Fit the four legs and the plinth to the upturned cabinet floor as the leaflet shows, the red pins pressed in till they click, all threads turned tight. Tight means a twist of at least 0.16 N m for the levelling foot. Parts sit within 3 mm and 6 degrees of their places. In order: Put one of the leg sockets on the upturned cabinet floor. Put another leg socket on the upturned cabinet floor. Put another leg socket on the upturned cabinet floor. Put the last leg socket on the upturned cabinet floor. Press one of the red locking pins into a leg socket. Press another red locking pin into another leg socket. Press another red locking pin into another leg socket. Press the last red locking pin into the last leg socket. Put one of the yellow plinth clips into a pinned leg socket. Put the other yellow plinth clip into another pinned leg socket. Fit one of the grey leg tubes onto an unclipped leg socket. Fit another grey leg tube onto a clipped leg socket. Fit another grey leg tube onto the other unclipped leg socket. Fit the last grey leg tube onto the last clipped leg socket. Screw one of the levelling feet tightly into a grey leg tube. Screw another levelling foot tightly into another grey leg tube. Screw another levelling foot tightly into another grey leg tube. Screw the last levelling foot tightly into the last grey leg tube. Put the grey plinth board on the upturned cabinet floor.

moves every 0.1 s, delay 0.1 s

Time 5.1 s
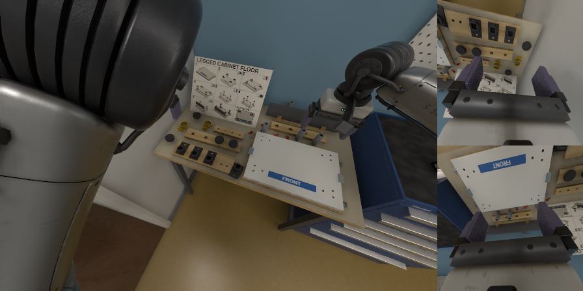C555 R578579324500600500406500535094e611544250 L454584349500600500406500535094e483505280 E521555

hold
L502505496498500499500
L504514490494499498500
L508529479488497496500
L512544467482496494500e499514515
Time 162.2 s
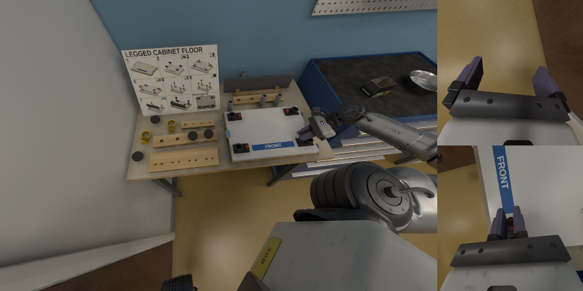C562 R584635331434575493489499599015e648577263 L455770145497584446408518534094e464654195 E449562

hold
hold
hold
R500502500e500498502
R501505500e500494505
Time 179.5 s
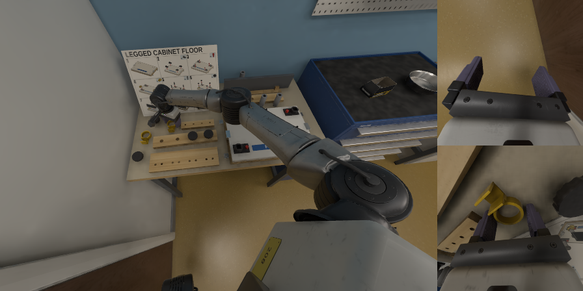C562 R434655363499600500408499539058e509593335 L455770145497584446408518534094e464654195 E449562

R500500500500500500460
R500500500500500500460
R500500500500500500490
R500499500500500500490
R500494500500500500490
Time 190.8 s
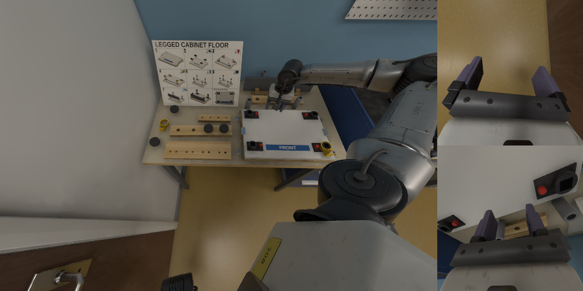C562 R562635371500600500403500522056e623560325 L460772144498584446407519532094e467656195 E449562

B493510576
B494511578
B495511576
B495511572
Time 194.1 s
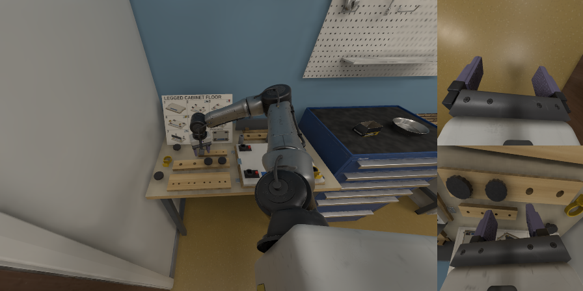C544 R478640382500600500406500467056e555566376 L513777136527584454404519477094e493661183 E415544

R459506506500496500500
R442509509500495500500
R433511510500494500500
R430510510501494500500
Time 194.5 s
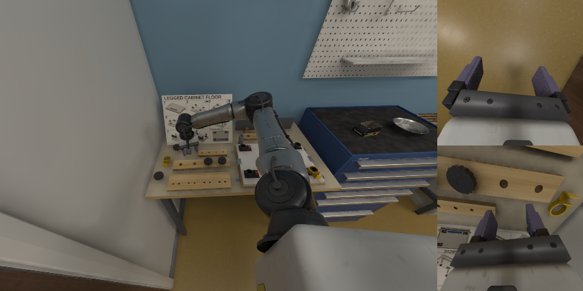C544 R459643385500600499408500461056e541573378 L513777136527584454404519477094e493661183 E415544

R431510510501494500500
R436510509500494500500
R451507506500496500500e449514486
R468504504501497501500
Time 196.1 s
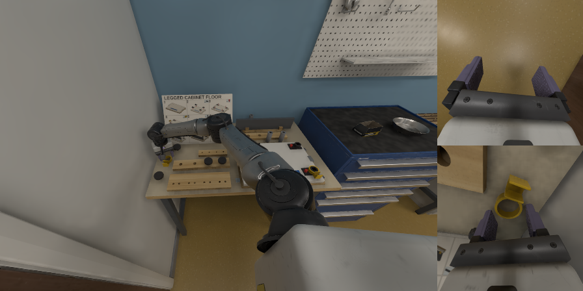C544 R426659389500600500412500452056e503592371 L513777136527584454404518477094e493661183 E415544

R500505500
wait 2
R500499500500500500460
R500499500500500500460
R500500500500500500460
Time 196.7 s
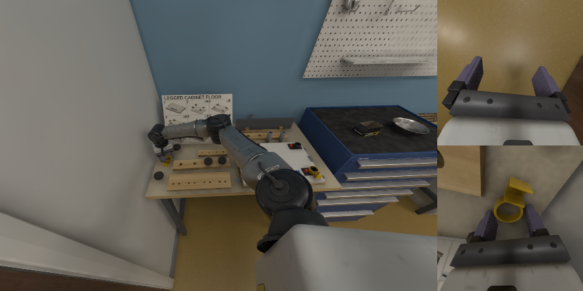C544 R426660389500600500412500452056e502593370 L513777136527584454404518477094e493661183 E415544

R500500500500500500460
R500500500500500500490
R500500500500500500490
R500499500500500500490
R501493500
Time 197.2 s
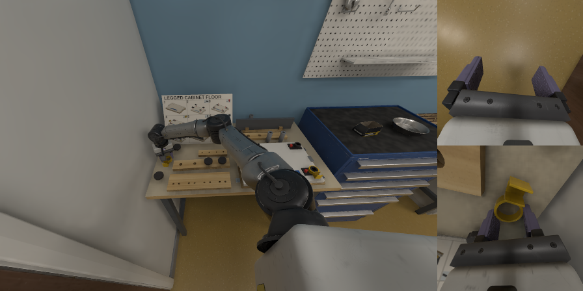C544 R426660389500600500412500452046e502593370 L513777136527584454404518477094e493661183 E415544

R505485499
R518478496
R532476492
R549482489500499500500
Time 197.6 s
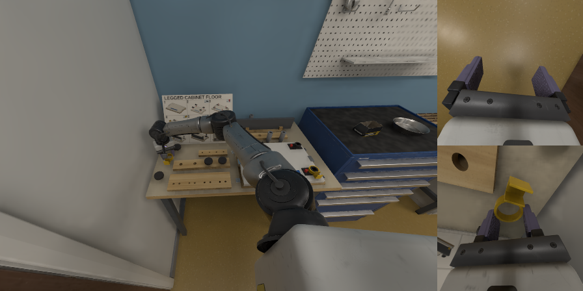C544 R431655389499600500412500452046e508591373 L513778136527584454404518478094e493662184 E415544

R561490486
R567493484499499499500
R567494483499499499500
R566494483
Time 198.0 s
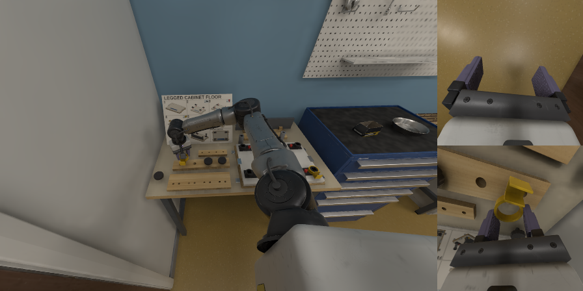C544 R456648382500600501413500450046e531580378 L513777136527584454404519477094e492661183 E415544

R567493483499499500500
R568493483499498499500e553465490
R568494484e554466485
R567494484e550466481
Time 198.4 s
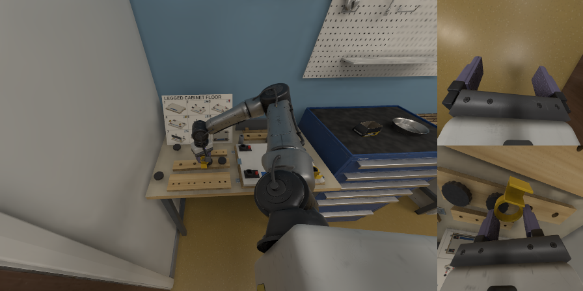C544 R484646375500600501414500449046e554565376 L513777136527584454404518477094e493661183 E415544

R567494483499499500500e550465476
R566493483e548465471
R566494484500499500500e546468467
R564493485500499499500e543469464
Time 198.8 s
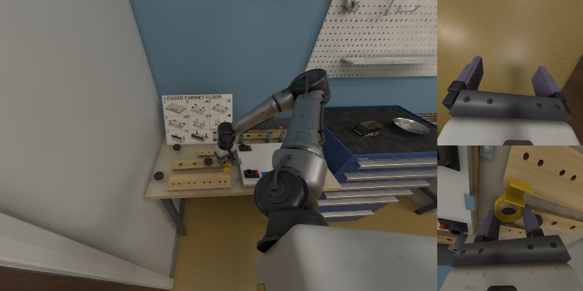C544 R515643367500600500415500447046e580547362 L513777136527584454404519477094e493661183 E415544

R558494485e537472464
R544496489500499500500e526480471
R527497493500499500500e516488481
R512498497
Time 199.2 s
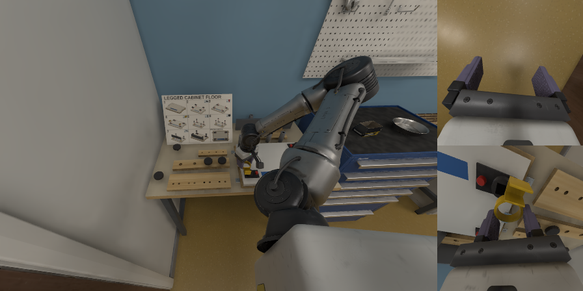C544 R534641362500600500416500446046e592538350 L513777136527584454404519477094e493661183 E415544

hold
hold
hold
R501503498
R503507496
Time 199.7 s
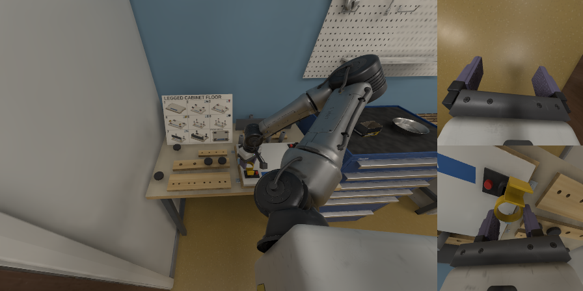C544 R535641362500600500416500446046e593538349 L513777136527584454404518477094e493661183 E415544

R504511495
R504513494499500499500
R502511496
R501507499
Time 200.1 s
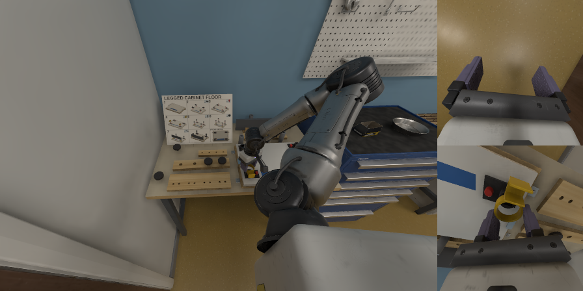C544 R537645360500600500416500446046e592539351 L513777136527584454404518477094e493661183 E415544

hold
hold
R500500500
hold
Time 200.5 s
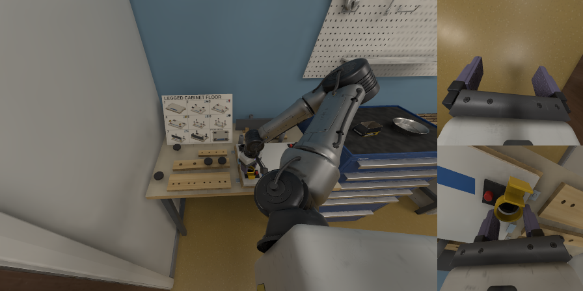C544 R537647360501600500416501446046e592540352 L513777136527584454404518477094e493661183 E415544

hold
R500501500500500501500
hold
R500503500500500501500
R499504500
R499505500
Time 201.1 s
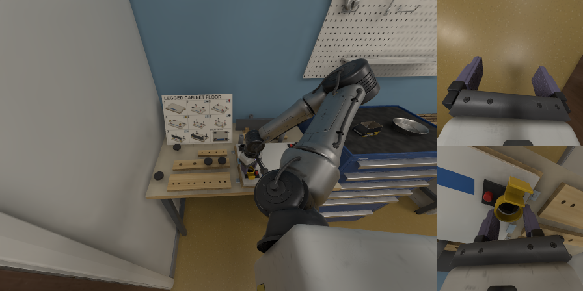C544 R537647360500600500416500446046e592541352 L513777136527584454404518477094e493661183 E415544

R500505500
R500506500
R500507500
R500507500
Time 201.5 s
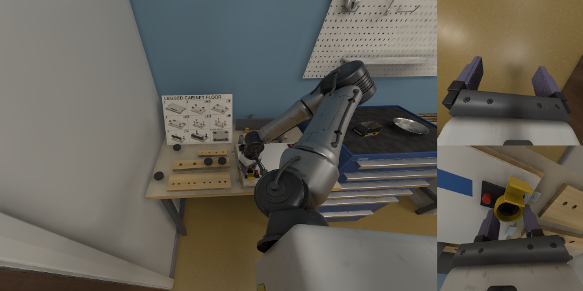C544 R537649360500600499416499446046e591542353 L513777136527584454404518477094e493661183 E415544

R500507500
R500508500
R500508500
R500508500
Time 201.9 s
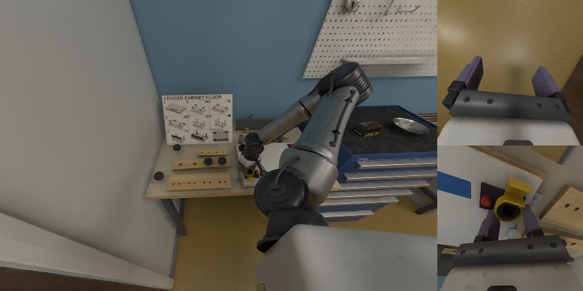C544 R537651360500600499416499446046e590543354 L513777136527584454404518477094e493661183 E415544

R499508500
R500510500e501510503
R500511500e501511503
R500511500e499508504
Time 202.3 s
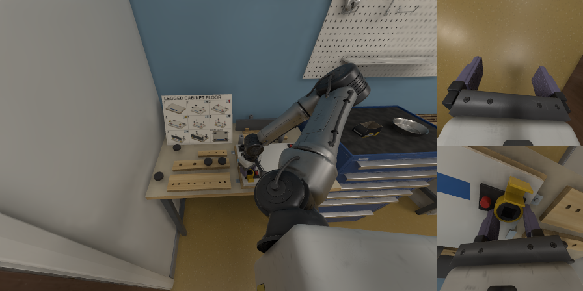C544 R537652360500600499416499446046e590544355 L513777136527584454404519477094e493661183 E415544

hold
hold
hold
R500501499500500500500
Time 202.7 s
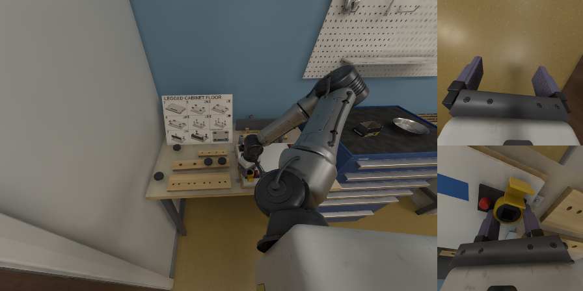C544 R537653360500600499416499446046e590545355 L513777136527584454404519477094e493661183 E415544

hold
hold
hold
R500500500
